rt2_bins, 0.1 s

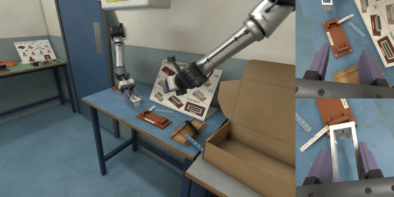R -7 -62 96, 19 75 -64, 97 -25 0, 45. L 70 267 252, -41 -72 -57, -87 50 0, 50. Base. Camera 668 634 526, -69 -58 -42, -64 77 -1

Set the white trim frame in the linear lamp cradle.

0 129 146 128 127 129 135 148 128 128 128 128 128 128 120 128 128 128
